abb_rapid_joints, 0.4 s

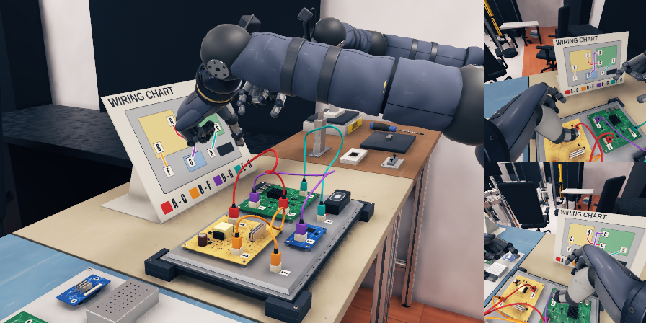R joints 100 3 -85 80 -121 66 -70, 604 181 244, 11 60 -79, 98 -21 -2, 40, tips 15 9 124, 15 84 126, 7 44 74, -10 40 66, -22 39 59. L joints 101 57 -91 61 126 -70 0, 632 351 223, -18 -54 -82, -97 23 7, 40, tips 15 -9 125, 15 -84 126, 6 -43 74, -10 -40 66, -21 -39 59. Torso joints 634. Camera 383 1068 425, 26 -91 -31, -96 -28 0
T_ROB_R: MoveAbsJ [100.1,3.1,-84.8,80.2,-121.3,66.4,-70.2], vmax, fine, tool0;
T_ROB_R: g_MoveTo 40.2;
T_ROB_R: Set_thumb [15.4,8.8,124.3];
T_ROB_R: Set_index [15.1,84.3,125.6];
T_ROB_R: Set_middle [6.6,43.8,73.8];
T_ROB_R: Set_ring [-9.9,40.2,66.0];
T_ROB_R: Set_little [-21.6,39.2,59.2];
T_ROB_L: MoveAbsJ [101.3,57.0,-91.1,60.6,126.2,-70.1,0.0], vmax, fine, tool0;
T_ROB_L: g_MoveTo 39.7;
T_ROB_L: Set_thumb [15.2,-9.0,124.6];
T_ROB_L: Set_index [15.3,-84.2,125.8];
T_ROB_L: Set_middle [6.1,-43.2,73.7];
T_ROB_L: Set_ring [-9.6,-40.2,66.1];
T_ROB_L: Set_little [-21.4,-38.8,59.3];
Set_torso [634.3];

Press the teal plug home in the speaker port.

T_ROB_R: MoveAbsJ [100.2,3.2,-84.8,80.6,-121.3,66.5,-70.0], vmax, fine, tool0;
T_ROB_R: g_MoveTo 40.0;
T_ROB_R: Set_thumb [15.4,8.7,124.3];
T_ROB_R: Set_index [15.2,84.2,125.5];
T_ROB_R: Set_middle [6.6,44.0,74.1];
T_ROB_R: Set_ring [-10.0,40.3,65.2];
T_ROB_R: Set_little [-21.4,38.9,59.4];
T_ROB_L: MoveAbsJ [106.1,63.7,-92.7,78.9,117.1,-66.3,10.6], vmax, fine, tool0;
T_ROB_L: g_MoveTo 32.3;
T_ROB_L: Set_thumb [15.2,-12.0,124.6];
T_ROB_L: Set_index [15.3,-83.7,124.8];
T_ROB_L: Set_middle [6.1,-43.2,73.3];
T_ROB_L: Set_little [-21.4,-39.3,59.1];
